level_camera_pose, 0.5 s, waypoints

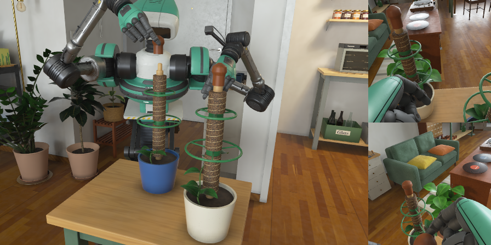R -76 25 851, 67 74 5, 7 0 -100, 19, tips 15 22 124, 15 67 125, 6 45 63, -10 42 56, -22 42 51. L 73 178 890, -49 87 0, 0 0 100, 42, tips 15 -7 125, 15 -86 126, 7 -43 74, -10 -40 66, -21 -39 60. Base. Camera 516, 1 30 95, 100 -4 0
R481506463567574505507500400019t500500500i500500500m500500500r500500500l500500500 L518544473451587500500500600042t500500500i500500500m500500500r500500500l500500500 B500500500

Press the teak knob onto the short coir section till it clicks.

R481510471567574506508501400004t501513498i502488497m500499501r500499501l501499501 L518544473451587499499501600043m500499500
